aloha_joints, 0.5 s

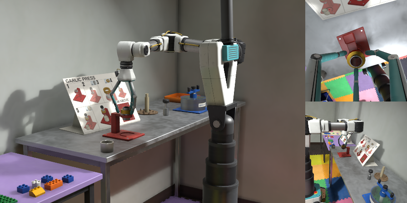R joints 99 13 -93 115 94 -86 -118, 447 110 128, 0 0 -100, -78 -63 0, 66, tips 0 -39 199, 34 20 199, -34 20 199. Torso joints 322. Base. Camera -744 1829 551, 51 -84 -18, -85 -52 1
[1.720, 0.221, -1.626, 1.999, 1.636, -1.506, -2.051, 0.38, 0.000, -0.039, 0.199, 0.034, 0.020, 0.199, -0.034, 0.020, 0.199, 0.322, 0.000, 0.000, 0.000]

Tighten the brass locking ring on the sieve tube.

[1.703, 0.220, -1.612, 1.996, 1.627, -1.522, -2.848, 0.38, 0.000, -0.039, 0.199, 0.034, 0.019, 0.199, -0.034, 0.020, 0.200, 0.323, 0.000, 0.000, 0.000]
